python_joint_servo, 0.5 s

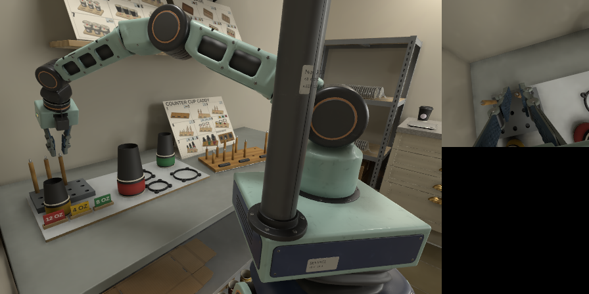R joints -58 62 13 50 -34 44 44, 446 681 162, 40 30 -87, 60 -80 0, 21. Torso joints 393. Camera -369 276 445, 93 -16 -33, -16 -99 4
arm.servo_j([-1.006, 1.091, 0.227, 0.881, -0.600, 0.773, 0.772])
arm.gripper.move(0.021)
torso.move(0.393)

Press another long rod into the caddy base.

arm.servo_j([-1.008, 1.095, 0.218, 0.889, -0.606, 0.752, 0.783])
arm.gripper.move(0.000)
